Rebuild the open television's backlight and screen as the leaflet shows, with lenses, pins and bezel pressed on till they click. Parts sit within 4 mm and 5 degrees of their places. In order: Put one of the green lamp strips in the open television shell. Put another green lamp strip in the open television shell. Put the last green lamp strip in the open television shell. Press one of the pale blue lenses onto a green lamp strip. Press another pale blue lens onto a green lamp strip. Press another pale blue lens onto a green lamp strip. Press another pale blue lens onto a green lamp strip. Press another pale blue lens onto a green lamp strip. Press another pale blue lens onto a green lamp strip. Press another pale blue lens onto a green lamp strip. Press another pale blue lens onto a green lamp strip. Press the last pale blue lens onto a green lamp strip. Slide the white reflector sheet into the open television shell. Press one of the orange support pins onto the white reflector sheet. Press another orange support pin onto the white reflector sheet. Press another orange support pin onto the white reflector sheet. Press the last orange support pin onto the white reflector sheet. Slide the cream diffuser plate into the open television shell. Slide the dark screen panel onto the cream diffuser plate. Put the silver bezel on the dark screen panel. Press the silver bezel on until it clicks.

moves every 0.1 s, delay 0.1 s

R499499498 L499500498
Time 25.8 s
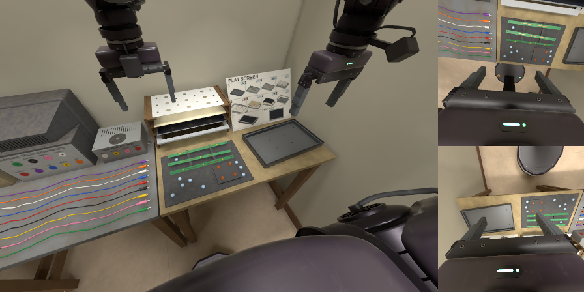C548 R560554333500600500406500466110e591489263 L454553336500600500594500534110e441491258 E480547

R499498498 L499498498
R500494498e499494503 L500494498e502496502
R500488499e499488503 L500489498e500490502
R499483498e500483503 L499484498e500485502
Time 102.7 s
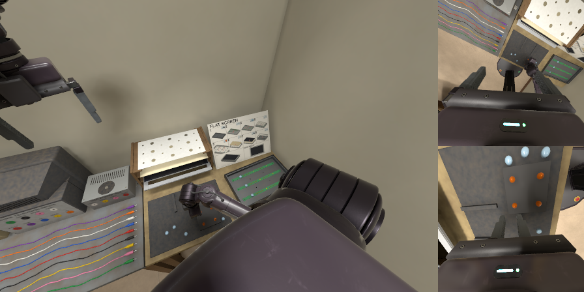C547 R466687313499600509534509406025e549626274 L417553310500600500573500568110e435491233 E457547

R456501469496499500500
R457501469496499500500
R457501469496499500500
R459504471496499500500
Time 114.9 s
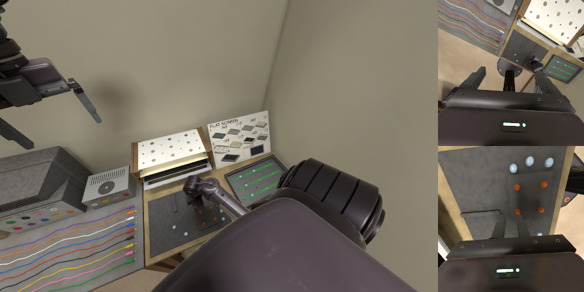C547 R469688317500600500535500406024e544627268 L417553310500600500573500568110e435491233 E457547

R457499467
R456500467
R458502469
R468512476
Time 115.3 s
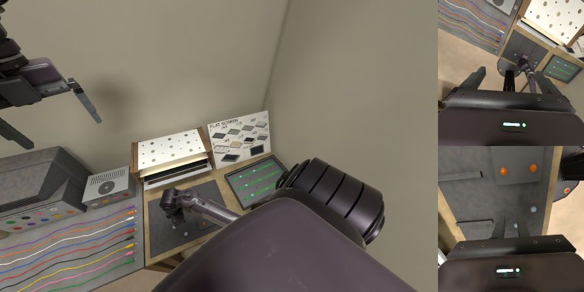C547 R450689303500600500535500406024e535627274 L417553310500600500573500568110e435491233 E457547

R481520485
R492515493
hold
hold
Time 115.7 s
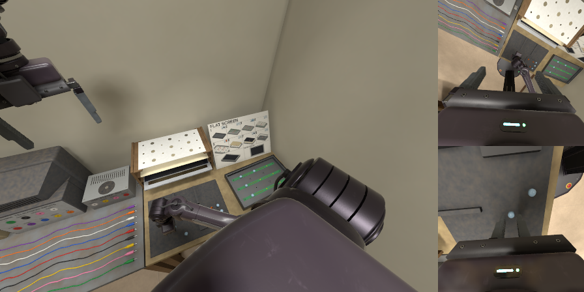C547 R445695300500600500535500406024e531627277 L418553310500600500573500568110e435491233 E457547

hold
hold
hold
R500500499
R500500500
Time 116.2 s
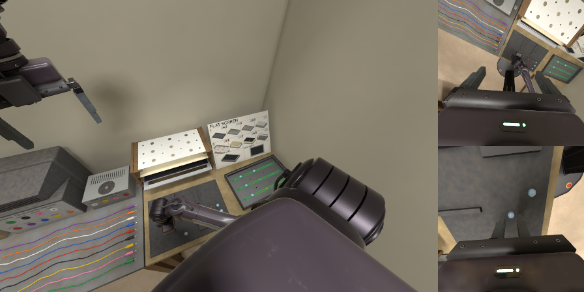C547 R445695300500600500535500406024e531627277 L418553310500600500573500568110e435491233 E457547

hold
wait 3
R501500499
hold
hold
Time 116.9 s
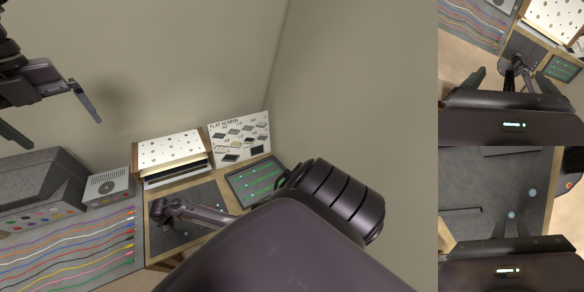C547 R445695300500600500535500406024e531627277 L418553310500600500573500568110e435491233 E457547

hold
R501505499
R500511498
R500513499
R501511499
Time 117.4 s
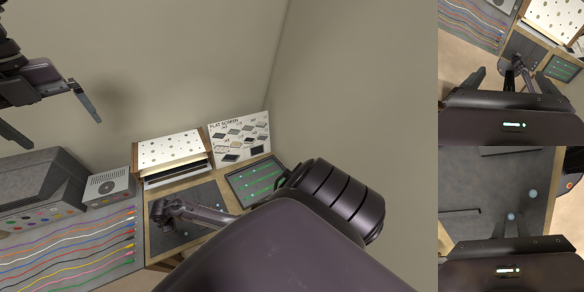C547 R445699299500600500535500406024e531627278 L418553310500600500573500568110e435491233 E457547

R501506500
hold
hold
R500499499500500500476
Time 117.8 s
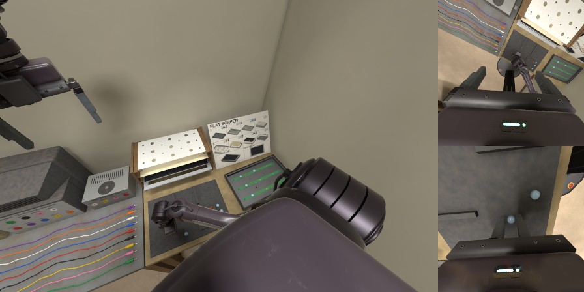C547 R445701300500600500535500406024e531627279 L418553310500600500573500568110e435491233 E457547

hold
hold
hold
hold
hold
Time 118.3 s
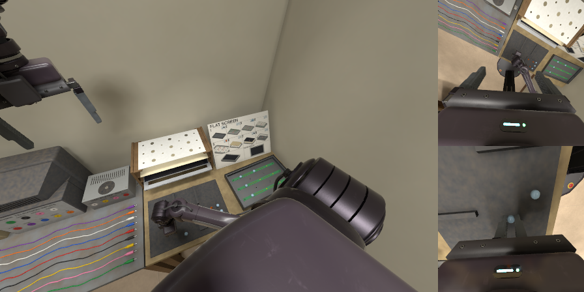C547 R445701300500600500535500406015e530627278 L418553310500600500573500568110e435491233 E457547

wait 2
R502481500
R506465502
R520469510
R536482518
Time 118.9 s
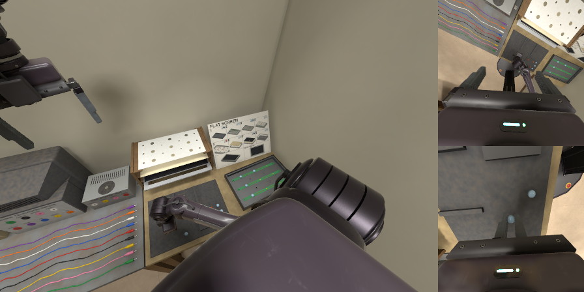C547 R449690302500600500535500406015e534627275 L418553310500600500573500568110e436491233 E457547

R545492523
R547498525
R547500526
R546500525
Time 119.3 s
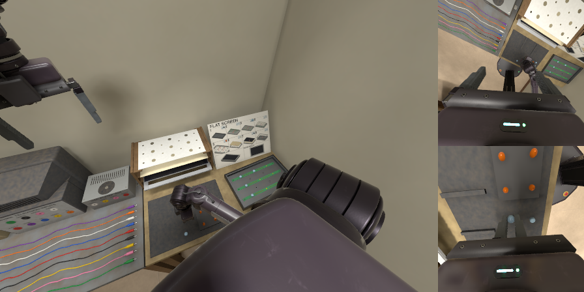C547 R469689313500600500535500406015e545627267 L417553310500600500573500568110e435491233 E457547

R546500524
R546500524
R546499525
R546499525
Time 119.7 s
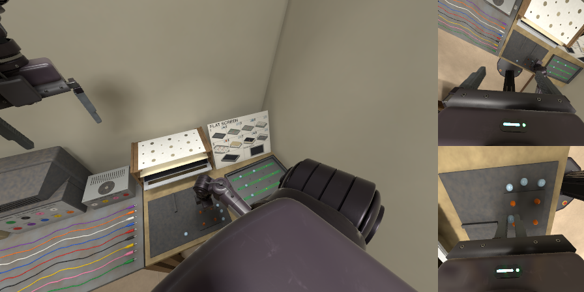C547 R489689324500600500536500407015e548626260 L417553310500600500573500568110e435491233 E457547

R546500525
R546500525
R546499525
R546499525
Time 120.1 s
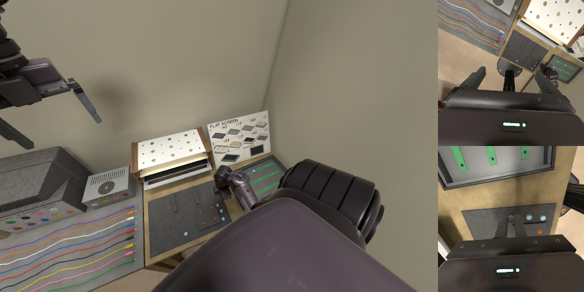C547 R509689336500600500536500407015e544626257 L417553310500600500573500568110e435491233 E457547

R546499525
R547499524
R546498525
R546498525
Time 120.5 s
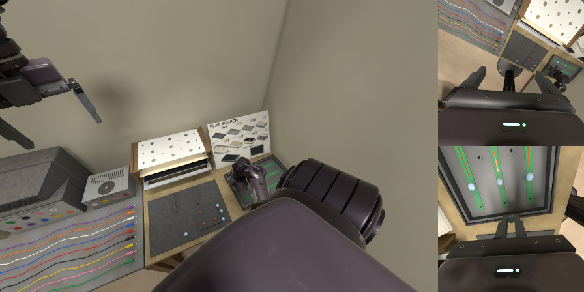C547 R530689347500600500535500407015e538627262 L417553310500600500573500568110e435491233 E457547

R546499525
R547499525
R547499525
R544500523
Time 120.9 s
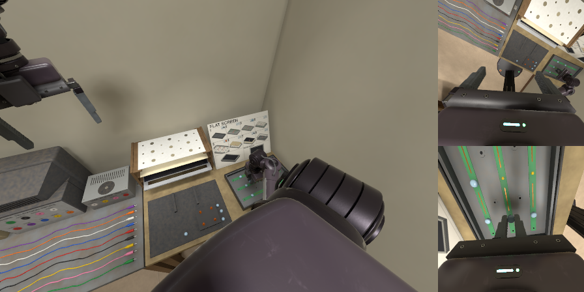C547 R550689358500600500536500407015e540627275 L417553310500600500573500568110e435491233 E457547

R535508518e520497520
R523515512
R512512504
hold
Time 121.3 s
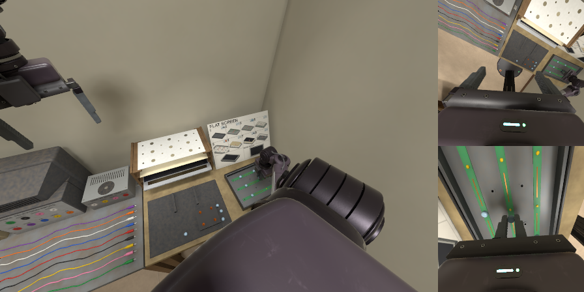C547 R561694365500600500535500406015e547626281 L417553310500600500573500568110e434491233 E457547

hold
hold
hold
hold
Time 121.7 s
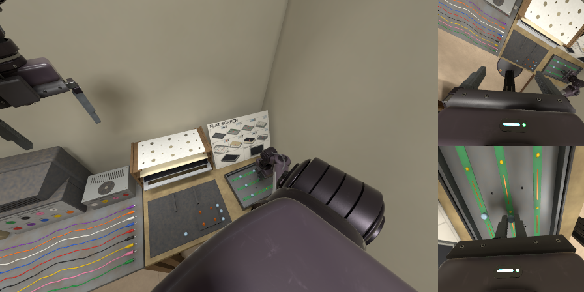C547 R562694365500600500535500406015e548626281 L417553310500600500573500568110e435491233 E457547

hold
hold
hold
hold
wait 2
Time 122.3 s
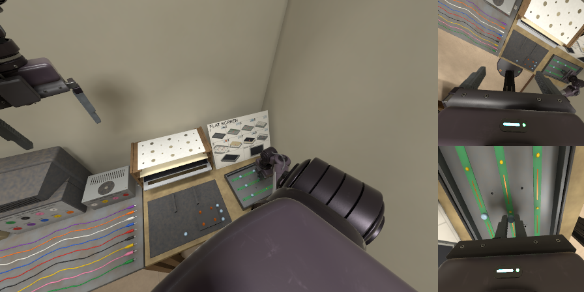C547 R561694364500600500535500406015e548626281 L417553310500600500573500568110e434491233 E457547

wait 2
R502505500
R504510501
R504510501
R502508500
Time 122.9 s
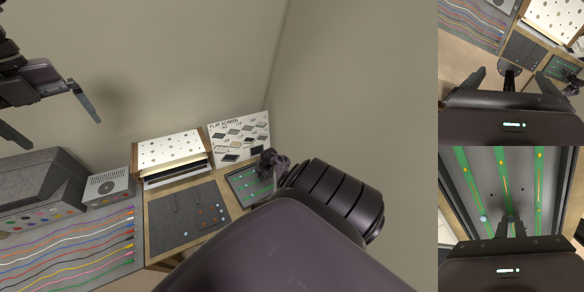C547 R563697365500600500535500406015e551625282 L417553310500600500573500568110e435491233 E457547

R500507498
R500506498
R500507498
R500508498
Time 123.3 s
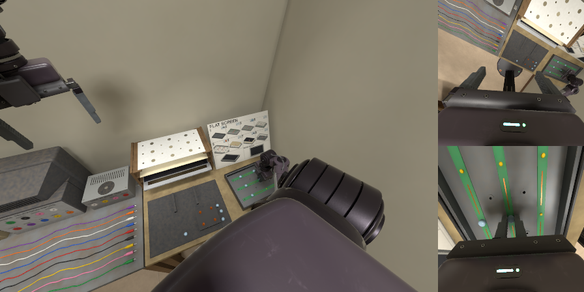C547 R563700365500600500536500407015e553625282 L417553310500600500573500568110e434491233 E457547

R500509498
hold
hold
hold
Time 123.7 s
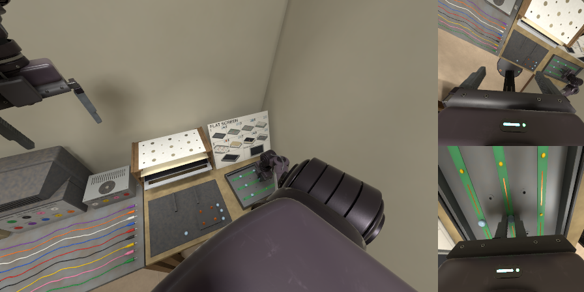C547 R563700367500600500536500407015e553625284 L417553311500600500573500568110e435491235 E457547

R500504498
R500500499500500501510
R500499499
R500499499500500500500
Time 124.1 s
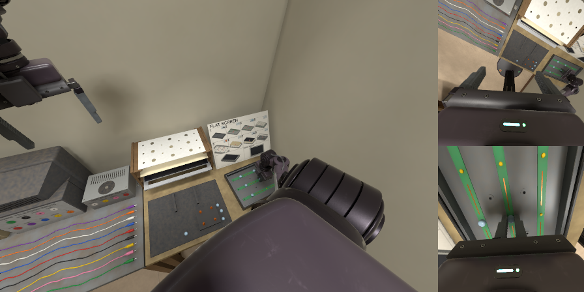C547 R563700365500600500535500407015e552625282 L417553310500600500573500568110e435491234 E457547

hold
R499498498
hold
R499496498
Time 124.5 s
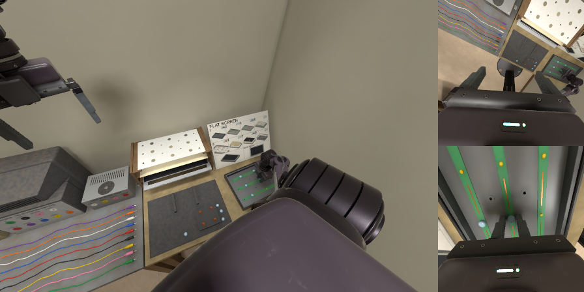C547 R563700365500600500535500406025e552625282 L417553310500600500573500568110e434491233 E457547

R497481497
R491466494
R476471484
R462485475
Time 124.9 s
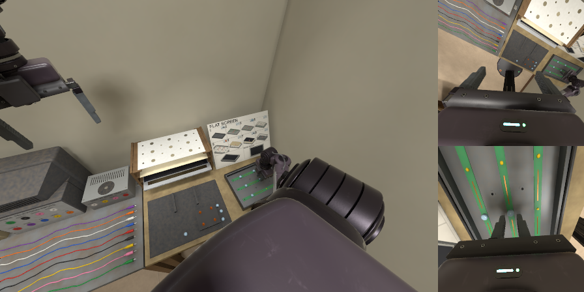C547 R559691363500600500535500406025e543627278 L417553310500600500573500568110e434491233 E457547

R454493471501500500500
R454497470
R454499469
R454500470501500500500
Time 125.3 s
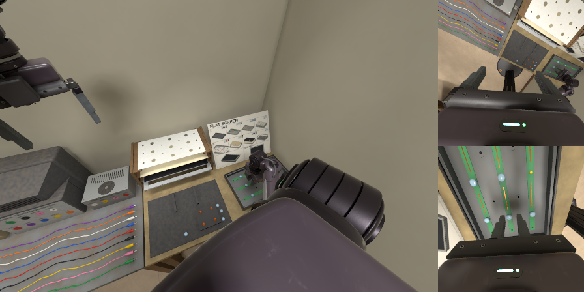C547 R540688351500600501535501406025e539627264 L417553310500600500573500568110e435491233 E457547

R454500471
R454500470
R454499470501500501500
R454499470
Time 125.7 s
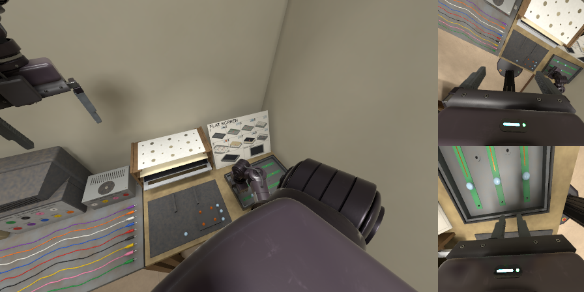C547 R520688339500600502535502406025e546625254 L417553310500600500573500568110e435491233 E457547

R455499469
R455499468
R456500467
R457500467
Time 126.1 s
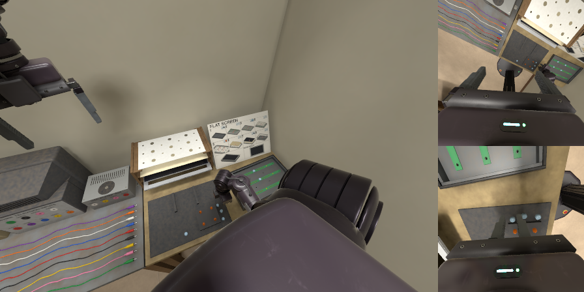C547 R500688326500600503535503406025e555624256 L417553310500600500573500568110e435491234 E457547

R457500466
R457499464499500501500
R458499463
R459500463498500500500
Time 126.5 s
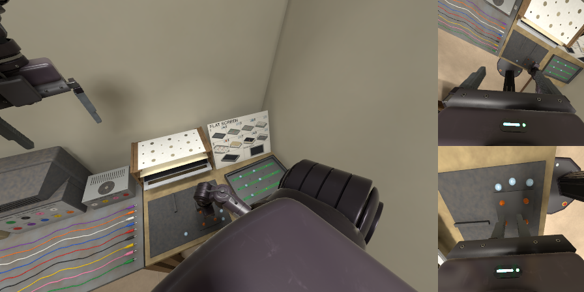C547 R481688310500600502535502406025e556625263 L417553310500600500573500568110e435491233 E457547

R460501463
R461503464
R471513472499499501500
R482521482
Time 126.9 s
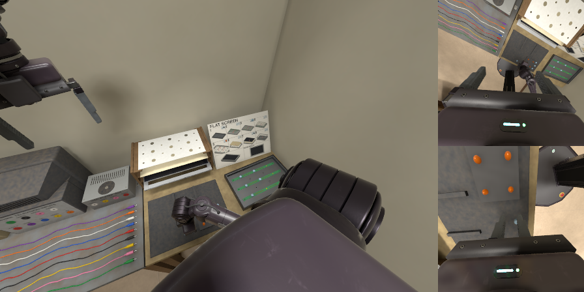C547 R464690295500600501535501406025e549627270 L417553310500600500573500568110e435491234 E457547

R492515491
hold
hold
hold
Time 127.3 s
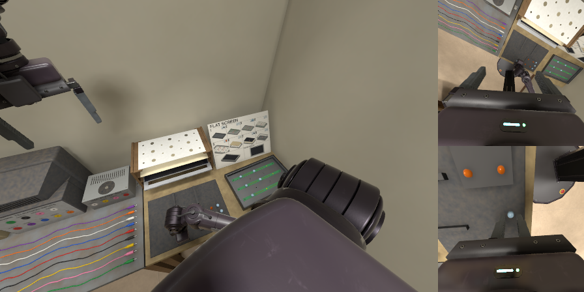C547 R461695292500600500536500407025e547627272 L417553310500600500573500568110e435491233 E457547

hold
hold
hold
hold
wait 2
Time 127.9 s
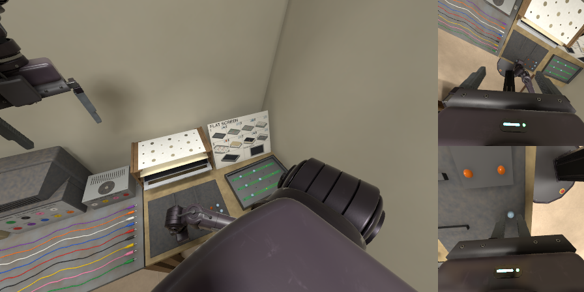C547 R461695292499600500536500407025e547627272 L417553310500600500573500568110e435491233 E457547

R500506499
R500512500500501499500
R500513500
R500511499
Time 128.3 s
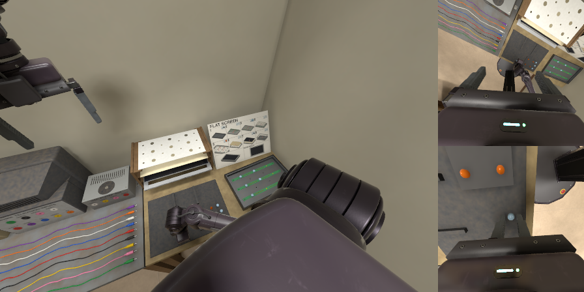C547 R460699292500600500535500406025e546627273 L417553310500600500573500568110e435491233 E457547

R501506499
hold
hold
R500500499500500500475
hold
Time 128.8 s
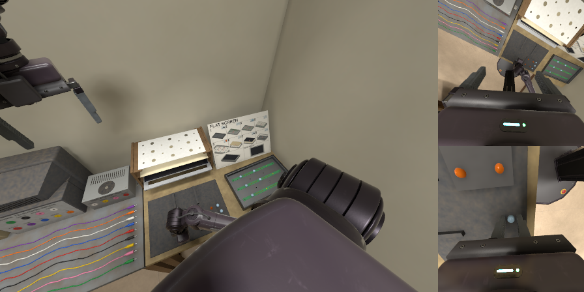C547 R461701292500600500535500406025e546627274 L417553310500600500573500568110e435491233 E457547

hold
hold
hold
hold
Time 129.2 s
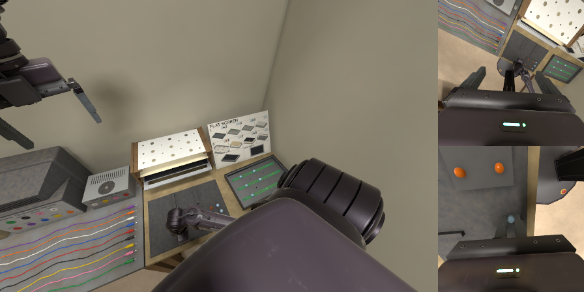C547 R460701292501600500535500406015e546627274 L417553310500600500573500568110e435491233 E457547

hold
hold
hold
hold
R501500500
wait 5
Re497500507
Re496500511
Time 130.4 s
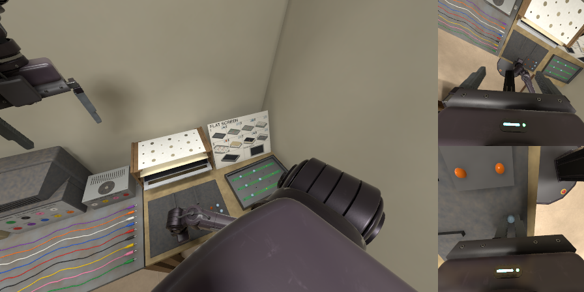C547 R461701292500600500535500406015e546627275 L417553310500600500573500568110e435491233 E457547

R501494500
R502477500
R508466502
R524473510
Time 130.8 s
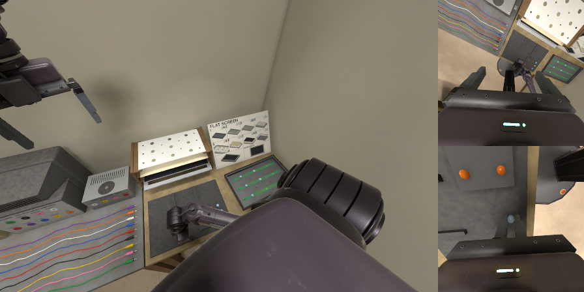C547 R461694293500600500535500406015e547627271 L417553310500600500573500568110e435491233 E457547

R538484519
R546493524
R548499524500500500500
R548500524
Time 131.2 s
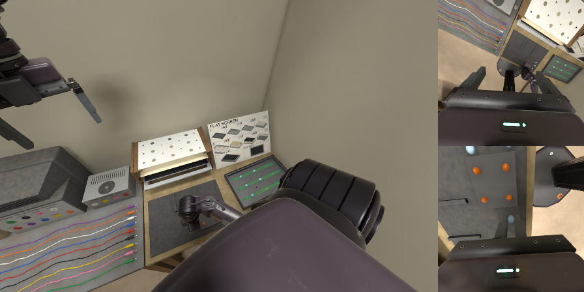C547 R478689302500600500535500406015e556624261 L417553310500600500573500568110e435491234 E457547

R547500524
R546500524
R546499524e493498485
R546499524e487500488
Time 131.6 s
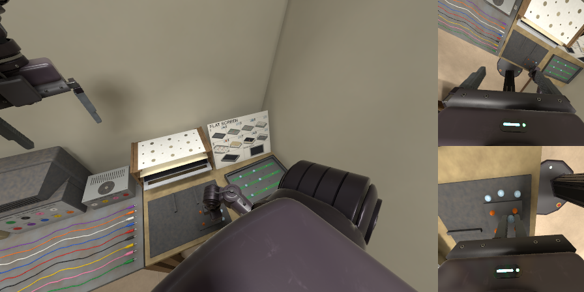C547 R498689313500600499535500406015e557622251 L417553310500600500573500568110e435491234 E457547

R547499525
R547500525
R547500524
R547499524
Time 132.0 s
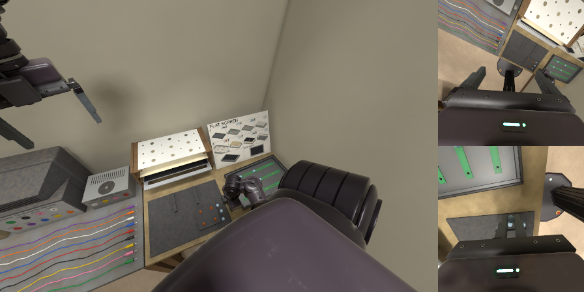C547 R519689324499600499535500406015e547623248 L417553310500600500573500568110e435491234 E457547

R547498525
R548498525e479507520
R547499524e485506524
R547499524e492506528
